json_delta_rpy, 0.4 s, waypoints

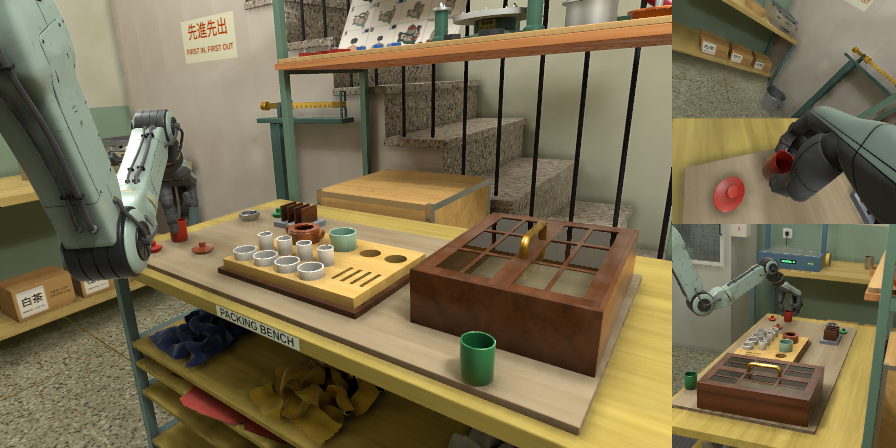R 557 361 59, 0 0 -100, 81 58 0, 32, tips 19 29 149, 31 80 150, 8 81 150, -13 48 76. Base. Camera -151 -499 351, 82 49 -29, 50 -87 -5

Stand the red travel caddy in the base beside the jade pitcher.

{"arm": {"position": {"x": 5.0, "y": -8.7, "z": 60.0}, "rotation": {"roll": -0.2, "pitch": -0.1, "yaw": -0.4}, "grip": 0.15, "thumb": {"thumb_x": 0.9, "thumb_y": 9.3, "thumb_z": -1.3}, "index": {"index_x": -0.6, "index_y": -4.5, "index_z": -1.1}, "middle": {"middle_x": 0.0, "middle_y": -3.3, "middle_z": -0.1}, "ring": {"ring_x": 0.0, "ring_y": 1.1, "ring_z": -5.1}}}
